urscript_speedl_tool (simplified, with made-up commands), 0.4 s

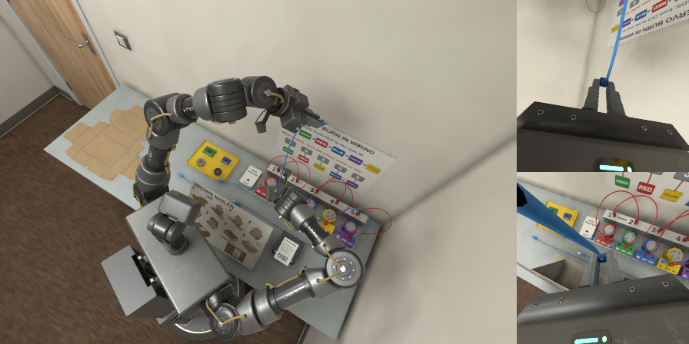R 143 1038 489, -4 82 57, 100 0 7, 14. L 197 599 493, 82 57 10, -12 -1 99, 14. Base. Camera 1404, 6 88 48, 100 -6 0

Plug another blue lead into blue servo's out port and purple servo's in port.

right: speedl(in_tool([-0.009, 0.011, -0.001, -0.01, 0.00, 0.02]), a=5)
right: rq_move(255)
left: speedl(in_tool([0.058, -0.015, 0.049, 0.04, 0.06, -0.36]), a=5)
left: rq_move(255)
set_base([0.000, 0.000, 0.000])
